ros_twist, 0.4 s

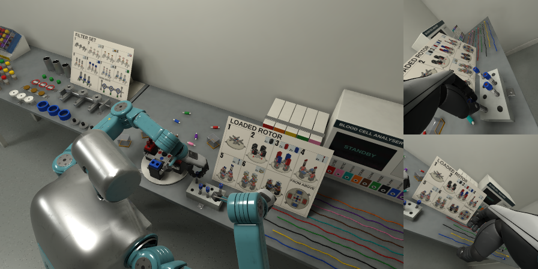R 399 -371 311, 0 0 -100, 100 0 0, 51, tips 15 14 124, 21 79 125, 4 80 125. L 470 -47 108, 0 0 -100, -75 67 0, 6, tips 16 -36 124, 21 -56 125, 4 -60 125. Base. Camera 2 -539 1092, 48 48 -74, 70 -71 0

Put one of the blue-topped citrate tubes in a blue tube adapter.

right_twist: {linear: {x: 0.000, y: 0.000, z: 0.000}, angular: {x: 0.00, y: 0.00, z: 0.00}}
right_gripper: {position: 0.051}
right_thumb: {thumb_x: 0.000, thumb_y: 0.000, thumb_z: 0.000}
right_index: {index_x: 0.000, index_y: 0.000, index_z: 0.000}
right_middle: {middle_x: 0.000, middle_y: 0.000, middle_z: 0.000}
left_twist: {linear: {x: 0.038, y: 0.055, z: 0.150}, angular: {x: 0.00, y: 0.00, z: 0.00}}
left_gripper: {position: 0.000}
left_thumb: {thumb_x: 0.000, thumb_y: -0.003, thumb_z: -0.002}
left_index: {index_x: 0.000, index_y: 0.003, index_z: -0.001}
left_middle: {middle_x: 0.002, middle_y: 0.003, middle_z: -0.002}
cmd_vel: {linear: {x: 0.000, y: 0.000}, angular: {z: 0.000}}
